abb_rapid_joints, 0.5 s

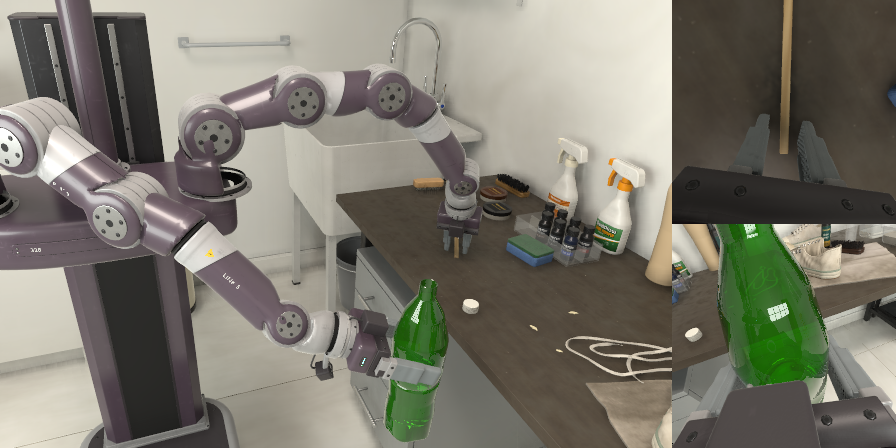R joints -56 79 34 18 -45 -28 34, 405 447 836, 23 92 -32, 97 -24 0, 82. L joints 87 72 5 64 -34 30 -99, 24 759 773, -27 24 -93, 65 76 1, 33. Torso joints 696. Camera 922 102 1368, -83 31 -45, 34 94 3
T_ROB_R: MoveAbsJ [-55.6,78.6,33.6,18.0,-44.7,-27.8,34.5], vmax, fine, tool0;
T_ROB_R: g_MoveTo 82.2;
T_ROB_L: MoveAbsJ [87.3,72.3,4.6,63.6,-34.3,30.0,-99.1], vmax, fine, tool0;
T_ROB_L: g_MoveTo 33.1;
Set_torso [696.0];

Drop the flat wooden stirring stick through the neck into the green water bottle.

T_ROB_R: MoveAbsJ [-55.6,78.3,34.0,18.0,-44.6,-27.9,34.3], vmax, fine, tool0;
T_ROB_R: g_MoveTo 72.9;
T_ROB_L: MoveAbsJ [86.5,75.6,3.2,59.0,-32.7,35.5,-93.3], vmax, fine, tool0;
